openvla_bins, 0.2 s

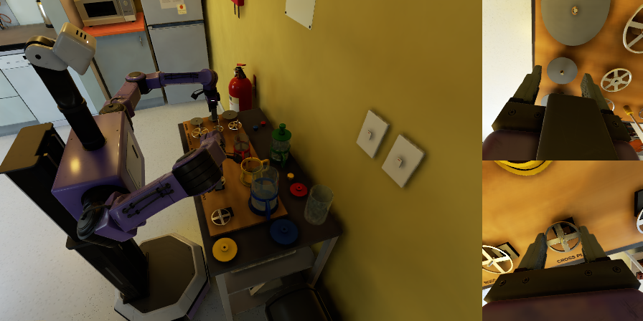R -95 83 1038, 3 71 70, 10 70 -71, 57. L -154 -258 1361, 3 71 70, 29 66 -69, 71. Base. Camera 818, -3 -71 -70

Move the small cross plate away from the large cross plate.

128 129 128 129 128 127 149 128 128 128 128 128 128 193 128 128 128
